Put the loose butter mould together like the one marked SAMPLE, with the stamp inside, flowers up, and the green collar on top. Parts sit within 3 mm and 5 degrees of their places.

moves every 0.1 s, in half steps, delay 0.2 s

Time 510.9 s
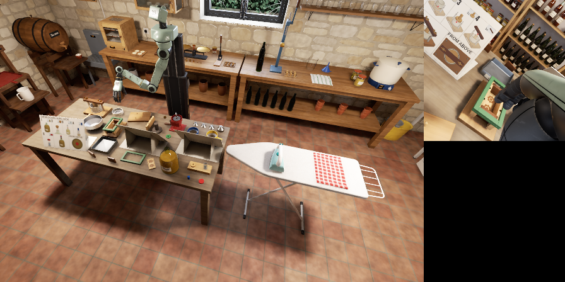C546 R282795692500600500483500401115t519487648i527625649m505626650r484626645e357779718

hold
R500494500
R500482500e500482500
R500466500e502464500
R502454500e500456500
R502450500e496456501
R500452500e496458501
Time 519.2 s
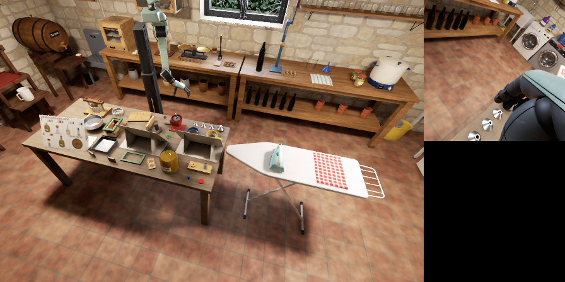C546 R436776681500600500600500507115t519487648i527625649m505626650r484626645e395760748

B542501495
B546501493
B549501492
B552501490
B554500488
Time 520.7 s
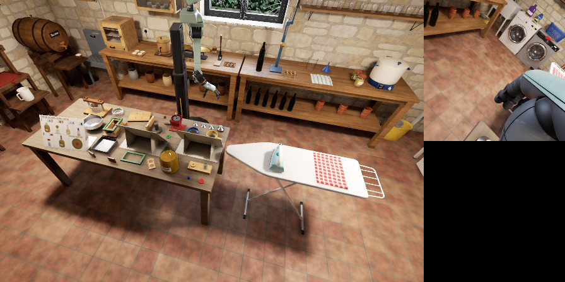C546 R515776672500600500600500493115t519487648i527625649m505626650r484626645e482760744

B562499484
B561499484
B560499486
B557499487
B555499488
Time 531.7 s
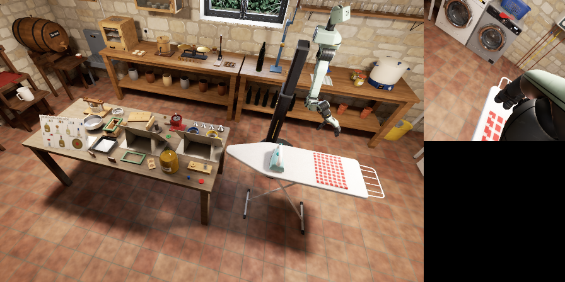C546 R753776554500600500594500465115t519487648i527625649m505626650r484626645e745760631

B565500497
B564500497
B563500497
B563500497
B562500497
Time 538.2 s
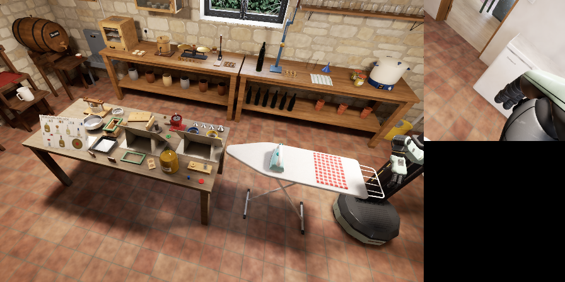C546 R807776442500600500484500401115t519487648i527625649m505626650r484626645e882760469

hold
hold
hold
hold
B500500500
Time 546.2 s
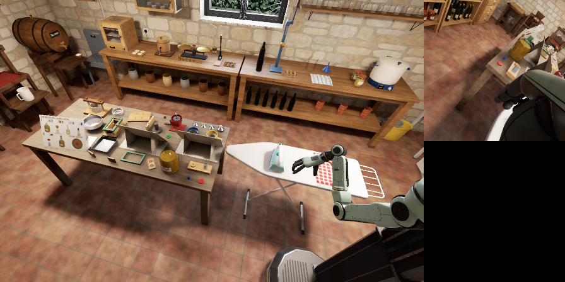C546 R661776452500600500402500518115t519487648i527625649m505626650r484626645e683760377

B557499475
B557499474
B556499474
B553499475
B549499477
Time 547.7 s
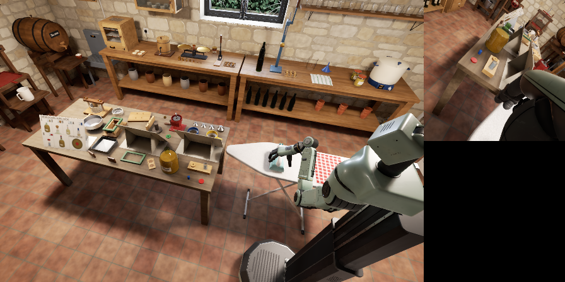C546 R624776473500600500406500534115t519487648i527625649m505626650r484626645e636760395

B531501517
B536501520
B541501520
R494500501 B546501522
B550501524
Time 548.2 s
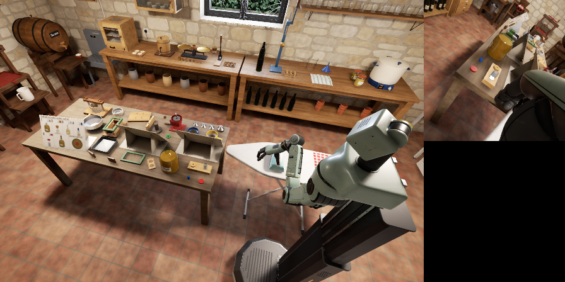C546 R602776476500600500404500528115t519487648i527625649m505626650r484626645e615760400

B553501525
B556501527
B559502529
B561502531
B562502530
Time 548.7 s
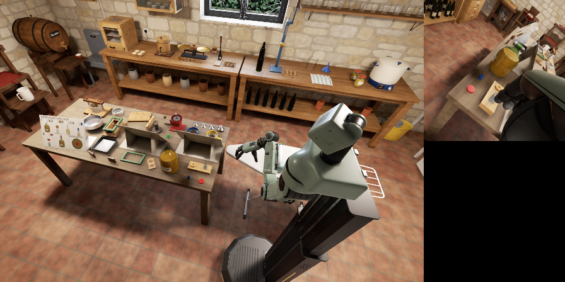C546 R560776480500600500402500519115t519487648i527625649m505626650r484626645e581760405

B563502530
B564502530
B564502530
B564502530
B563502530
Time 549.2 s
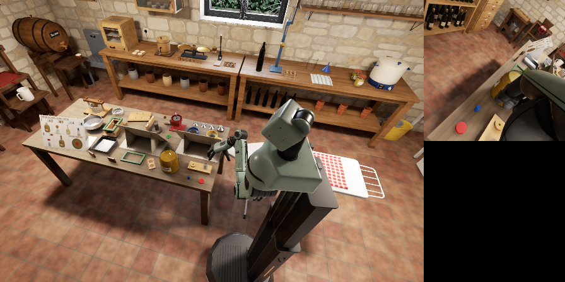C546 R511776479500600500400500507115t519487648i527625649m505626650r484626645e540760407

B560502529
B559502528
B556502526
B553501525
B550501523
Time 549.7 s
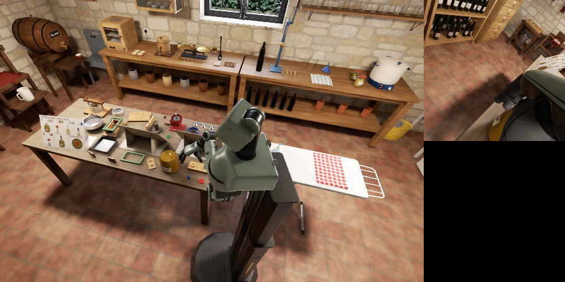C546 R463776472500600500400500495115t519487648i527625649m505626650r484626645e501760404

B546501523
B542501521
B537501518
B532501515
B527501512
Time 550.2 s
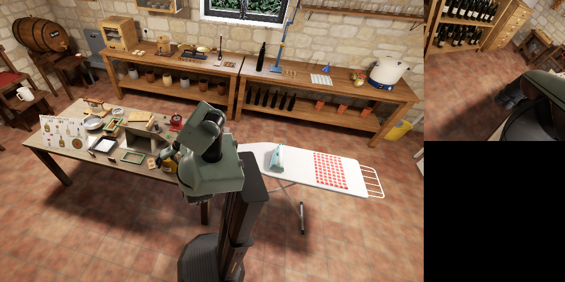C546 R428776463500600500401500486115t519487648i527625649m505626650r484626645e473760399

R504500501 B522501509
B516500507
B510500505
hold
hold
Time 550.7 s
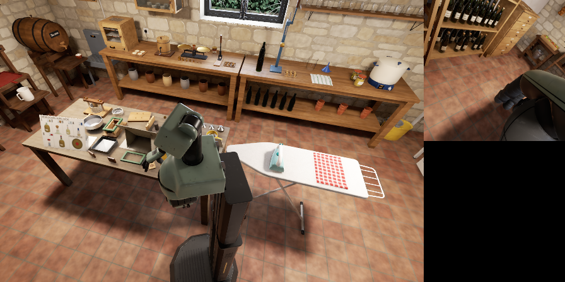C546 R411776458500600500402500482115t519487648i527625649m505626650r484626645e461760396

hold
hold
hold
hold
B501500499
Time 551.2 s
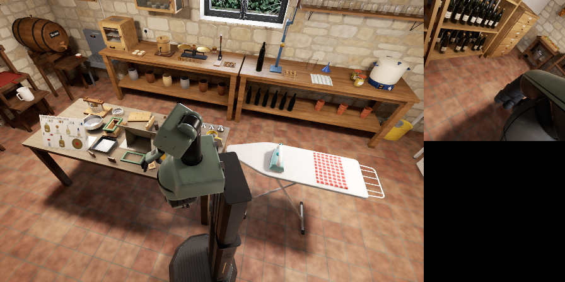C546 R411776458500600500402500482115t519487648i527625649m505626650r484626645e461760396

B504500497
B508500495
B512500492
B516500490
B519500488
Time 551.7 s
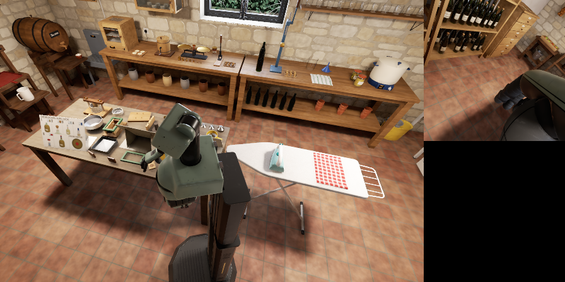C546 R410776458500600500401500483115t519487648i527625649m505626650r484626645e458760396

B523500486
B526500484
B529499482
B532499480
B536499480
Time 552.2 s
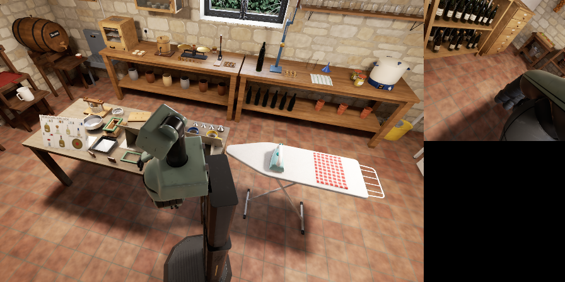C546 R403776460500600500401500488115t519487648i527625649m505626650r484626645e447760396

R500500500 B539499479
B542499477
B544499475
B547499473
B550499471
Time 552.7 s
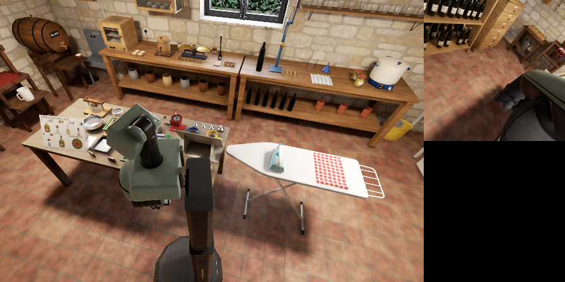C546 R391776464500600500400500496115t519487648i527625649m505626650r484626645e429760397

B552498470
B554498469
B556498469
B558498468
B560498467
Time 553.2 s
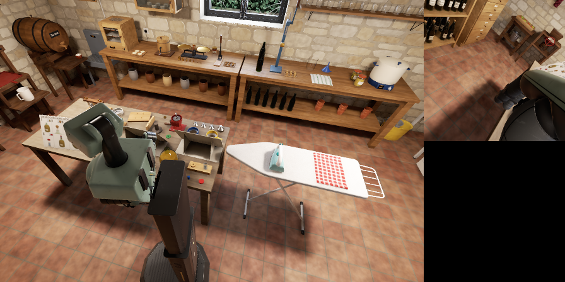C546 R375776472500600500400500508115t519487648i527625649m505626650r484626645e405760400

B561498466
B562498464
R500500502 B564498464
B565498463
B565497463
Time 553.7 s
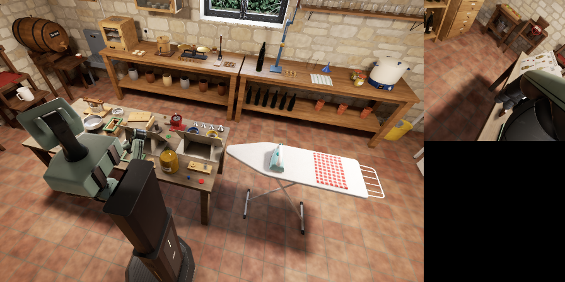C546 R358776483500600500402500522115t519487648i527625649m505626650r484626645e377760408

B566497462
B567497464
B567498464
B567497463
B566497461
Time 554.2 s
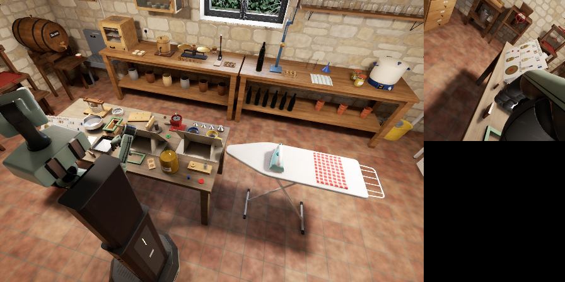C546 R340776499500600500407500537115t519487648i527625649m505626650r484626645e349760421

B565497464
B565498465
B565498465
B564498464
B562498464
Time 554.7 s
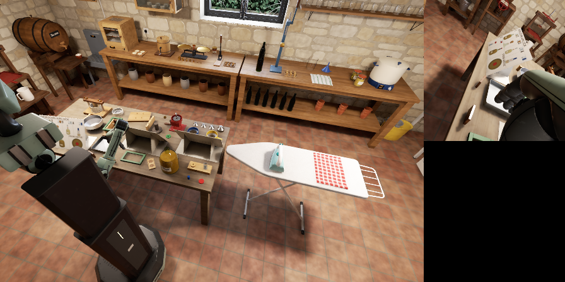C546 R327776515500600500413500549115t519487648i527625649m505626650r484626645e323760437

B560498465
B558498466
B557498468
B555498469
B554498470
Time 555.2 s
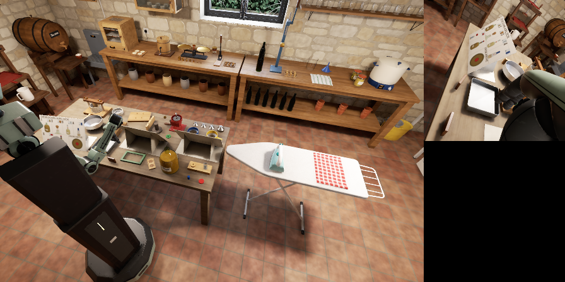C546 R316776532500600500420500561115t519487648i527625649m505626650r484626645e302760455

B551498472
B548498474
B546498475
B543498477
B540499479
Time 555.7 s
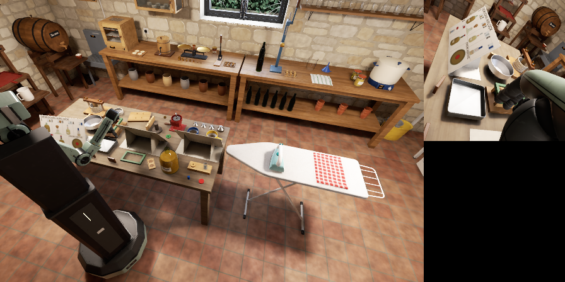C546 R309776548500600500428500569115t519487648i527625649m505626650r484626645e287760473

B537499481
B534499482
R500500498 B530499484
R500500498 B527499486
B524499489
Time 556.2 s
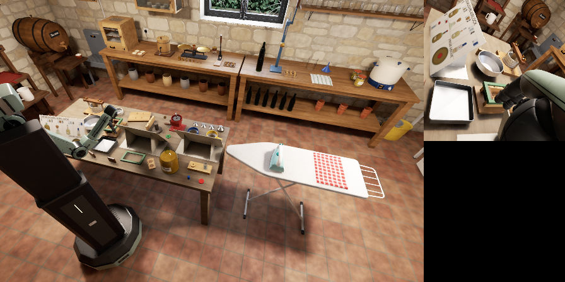C546 R305776560500600500434500575115t519487648i527625649m505626650r484626645e277760486

B521499491
B517499493
B514500494
B510500496
B506500496
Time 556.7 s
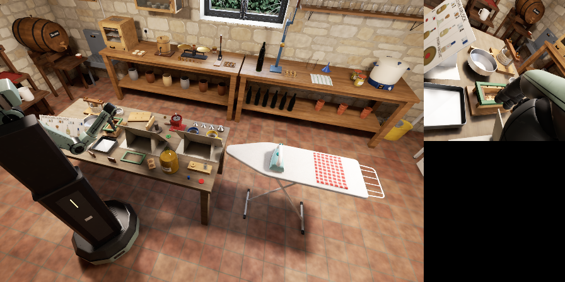C546 R302776567500600500438500578115t519487648i527625649m505626650r484626645e271760494

B503500497
hold
hold
B500500500
B502500497
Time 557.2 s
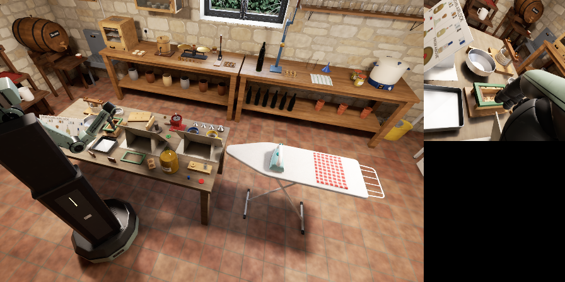C546 R301776568500600500438500578115t519487648i527625649m505626650r484626645e270760495

B507500491
B512500484
B517500478
B522499472
B527499466
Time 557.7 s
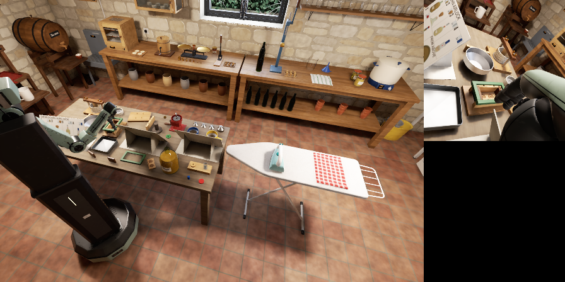C546 R304776569500600500441500581115t519487648i527625649m505626650r484626645e270760498

R502500500 B532499461
B535499455
B539498448
B542498443
B544498441
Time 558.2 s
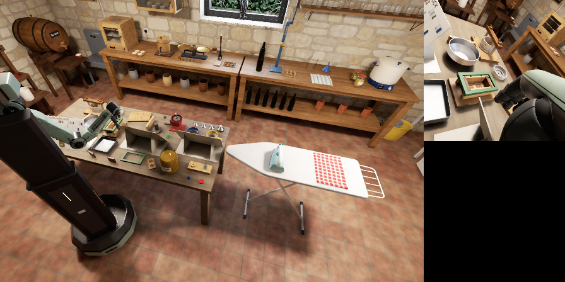C546 R313776573500600500455500589115t519487648i527625649m505626650r484626645e268760509

B546498438
B548497435
B548497434
B548497435
B548497435
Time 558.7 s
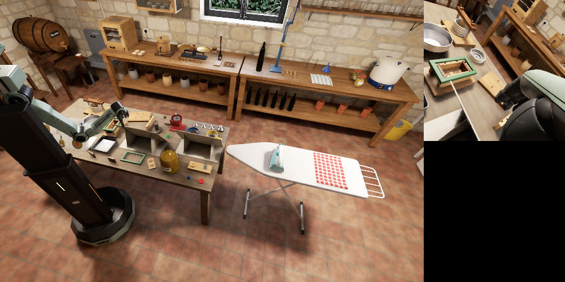C546 R327776577500600500478500597115t519487648i527625649m505626650r484626645e269760526

B547497436
B545497439
B543497442
B541498446
B537498451
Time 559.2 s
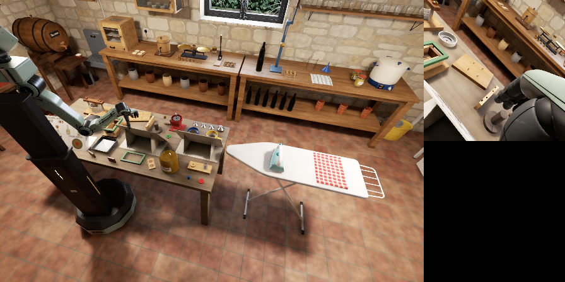C546 R343776576500600500502500600115t519487648i527625649m505626650r484626645e273760541

B533498455
B529498461
B524499468
B519499476
R498500500 B514499482
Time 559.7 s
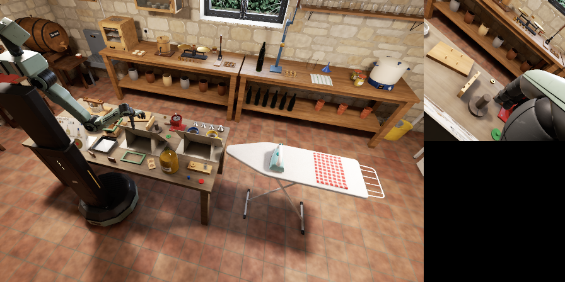C546 R355776574500600500521500598115t519487648i527625649m505626650r484626645e279760551

B509499488
B504499494
hold
hold
hold
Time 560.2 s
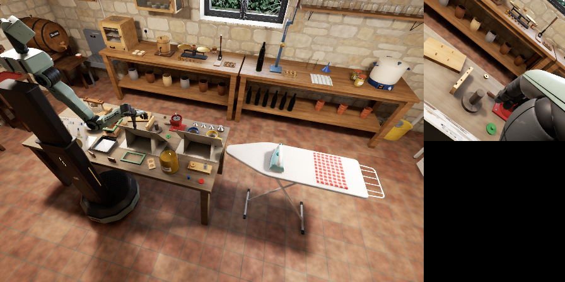C546 R357776574500600500525500597115t519487648i527625649m505626650r484626645e280760554

hold
R500500502
hold
hold
B500500500
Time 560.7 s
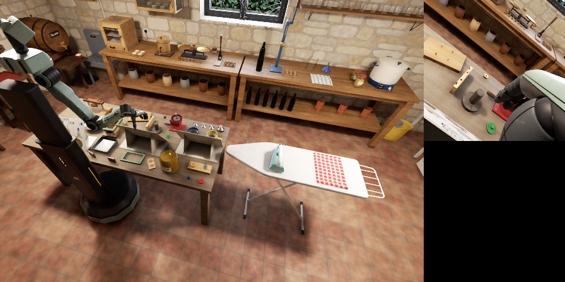C546 R357776573500600500525500597115t519487648i527625649m505626650r484626645e280760554

Rr500499500
Ri501500500m501500500r500479501
Ri503500500m502500500r500444487
Rm503500500r502427452
Rr503451440
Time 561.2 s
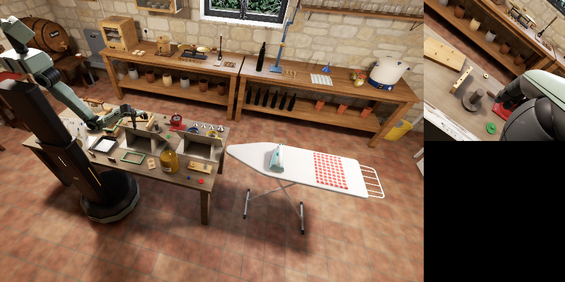C546 R357776573500600500525500597115t519487648i528625649m506626650r484612646e280760554

Rr502481455
Rr501499480
Rr500499493
R500500498t500501501i500496501m500499500r500500496
R506502485502508498500t500505501i500493501m500495500r500500498
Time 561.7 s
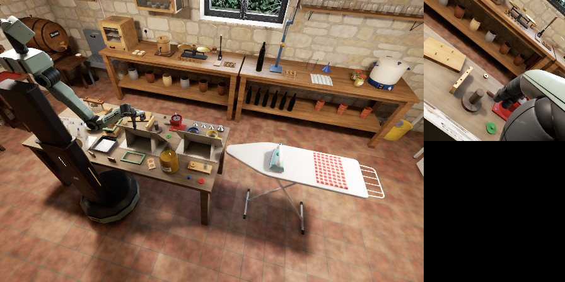C546 R357776573500600500525500597115t519487647i530625649m508626650r486548582e280760554

R512504465503518495500t500508501i500490500m500492500
R516504440504528497500t500510501i501490500m500490500
R517502420500534500500t500510501i501490500m500489500
R521510407498540502500i500495500m500489500
R524526401499542504500t500505499i500495500m500495500
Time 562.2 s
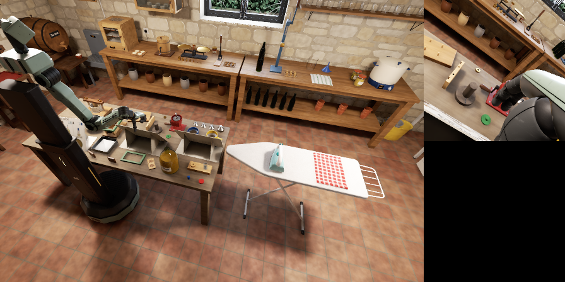C546 R360777564501600502540498591099t520496649i531612650m508616650r486548580e278761550

R526552412503542504500t500503498m500495500
R529578430504542499500t500498499i500499500m500498500
R528598449504538497500t500510500i499493500m500491499r500500498
R526610463502536498500t500501500i500499500m500499500r501500500
R526616471498532498500t500503500i500499500m500499500r500500501
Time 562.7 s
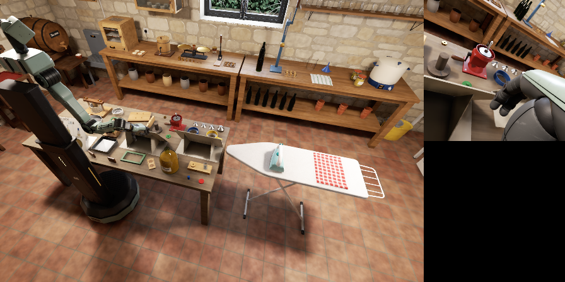C546 R367791541500600505573497569084t520503649i531606650m508606650r486548580e273762545

R524618474494528499500i500503500m500504501r500500501
R522616474492526499500i500502500m500502500
R520616474493526497500
R517602479495520497500
R514586486495514497500
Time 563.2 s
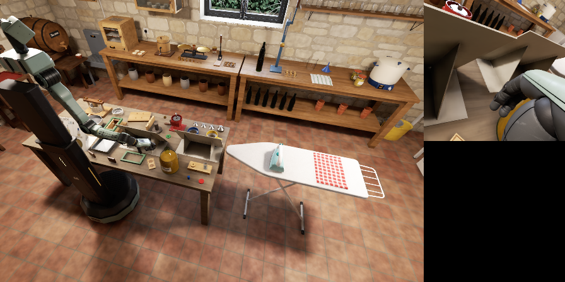C546 R374823532499600503589499546079t520507649i530605650m508606650r487548580e270763546

R511566492495508497500
R504552499
R500536502
R498524502
R498512502
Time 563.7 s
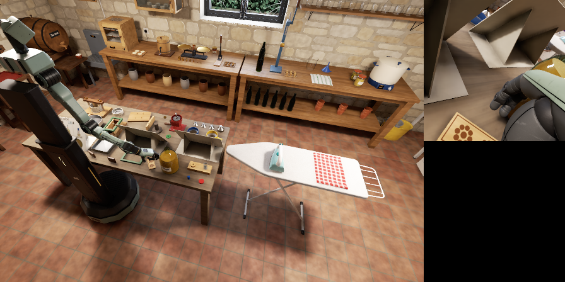C546 R376844529501600501593499537080t520507649i530605650m508606650r487548580e274762545

hold
hold
R500500500
R500502500i500499500m500499500
R500508498t500504500i500496500m500495500
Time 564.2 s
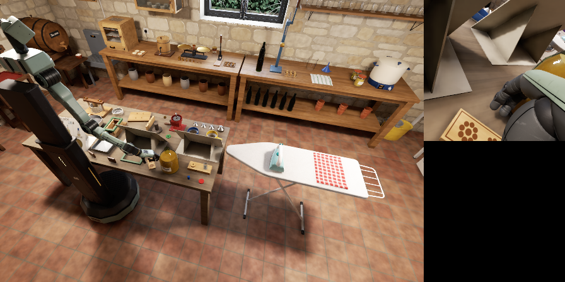C546 R376845529501600500593499537080t520507649i530605650m508606650r487548580e274761545

R498518498
R498526498t500504500i500497500
R500528498500502500500t500506500i500497500m500497500r500500499
R502524500t500499500i500499500m500499500r499500500
R500518500t500499500r500500501
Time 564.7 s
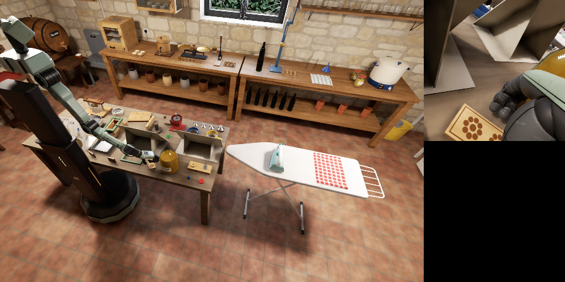C546 R376851528501600501593499537070t520512649i530601650m508601650r487548580e276760544

R498512500m500501500r500500501
R500508500
hold
Rt500501500
hold
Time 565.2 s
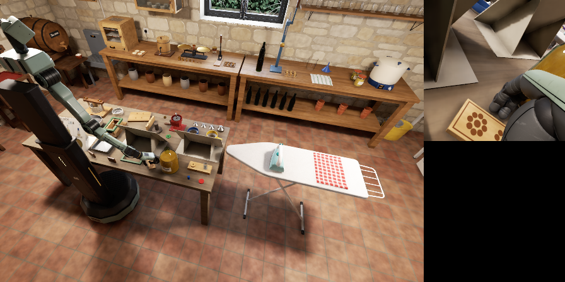C546 R376854528501600500593499536071t520511649i530600650m508601650r486548580e278760543

hold
R498502500t500503500i500497500m500497500
Rt500505500i500495500m500495500
Rm500495500
Ri500495500m500495500
Rt500505500i500495500m500495500
Ri500495500m500495500
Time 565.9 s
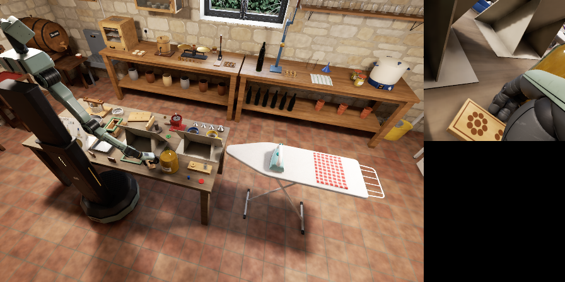C546 R376854528501600500593499536064t520512649i530596650m508596650r486548580e278760543

Ri500495500m500495500
Rt500505500i500495500m500495500
Rt500505500i500495500m500495500
Rt500501500i500499500m500499500
Rt500506499i500499499m500499499r500500499
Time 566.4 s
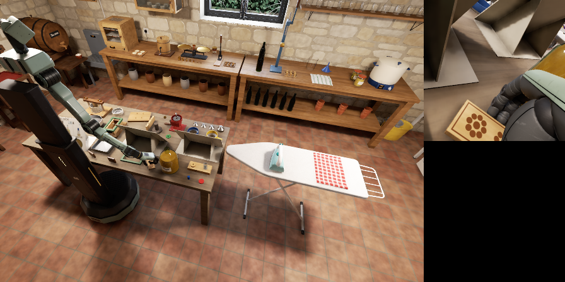C546 R376854528501600500593499536056t520513649i531588650m508588650r486548580e278760543

Rt500511499i500497499m500497499r500500496
Rt501514499i500495499m500495499
Rr500500496
R500496500t501514499i499493499m500494499r500500497
R500490502r500500497
R500480500m500493498r500500497
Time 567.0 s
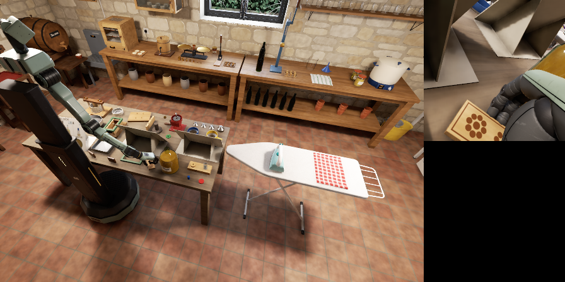C546 R376853528501600500593499536053t520516649i531588650m508588650r486548575e277760543

R500468500r500501497
R500462500
R500464500r500501497
R500474500
R500488500r500501497
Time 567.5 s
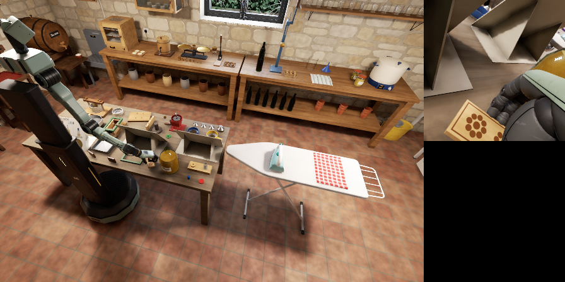C546 R376845529501600500593499536053t520515649i530587650m508587650r486550570e274762545

hold
hold
R496476503502498500500r500501499
R492452503504496501500
R487428506507492503500
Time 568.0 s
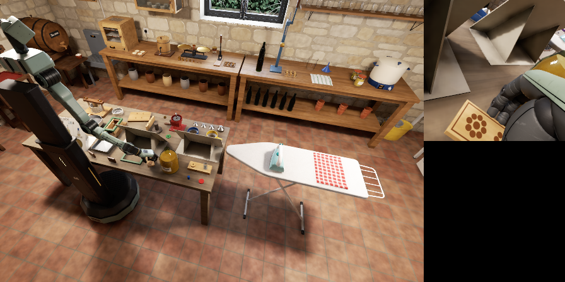C546 R376842529501600501593498537053t520515649i530587650m509587650r486551568e272762545

R482412511509490503500
R476396514509488505500
R471386519511486504500
R470382525511484504500
R468384530509482505500
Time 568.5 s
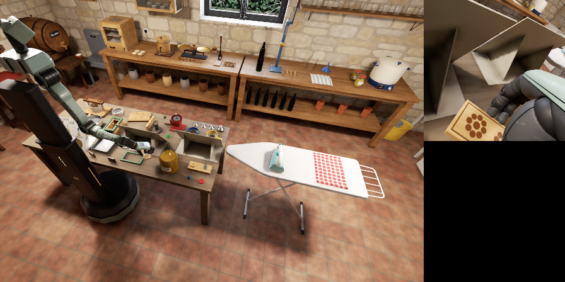C546 R370816532499600508589497546053t520515649i530587650m509587650r486551567e268764546

R470384538507482503500
R470390550504482501500
R471400568502480502500
R472412586500478500500
R475436604495476497500
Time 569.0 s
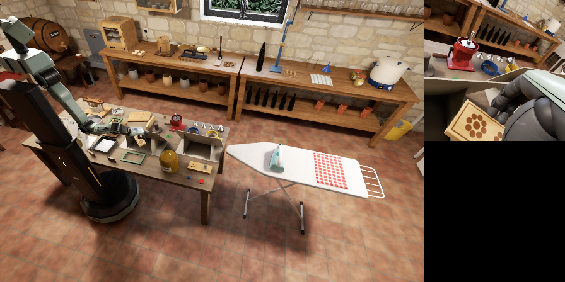C546 R361785545497599511580495560053t520515649i530587650m509587650r486551567e269764547

R477460615495476495500
R478480621495478495500
R478494623497478494500
R476510624499478494500
R476522622501476496500
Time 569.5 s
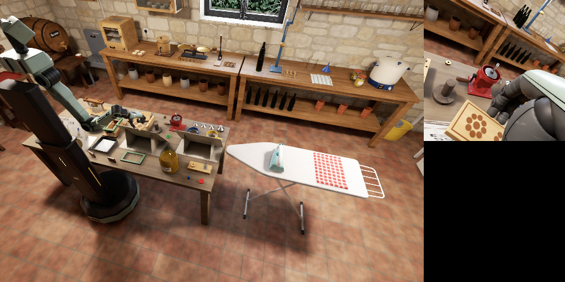C546 R355775576501600505565496576053t520515649i530587650m509587650r486551567e267765556

R476532620501476496500
R473540618502478498500
R471546614502478498500
R468550613502478500500
R466550611502480500500
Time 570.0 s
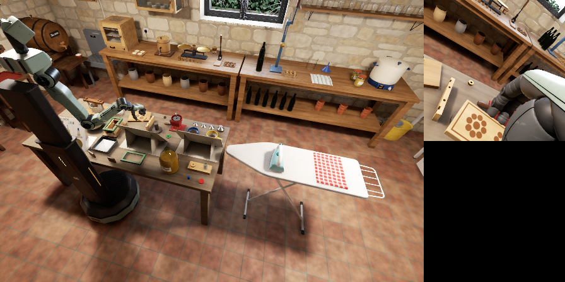C546 R348785608502600504547495588053t520515649i530587650m509587650r486551567e261767564

R466550609502480500500
R462552610500478500500
R459552608500478500500
R457552609502480500500
R455552607502480500500
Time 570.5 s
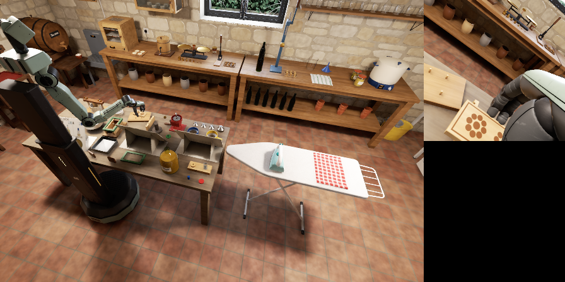C546 R338799639501600503528497596053t520515649i530587650m509587650r486551567e259767571

R453554605500480500500
R451554606500480500500
R449556604502480500500
R448558602502482500500
R449562596500484500500
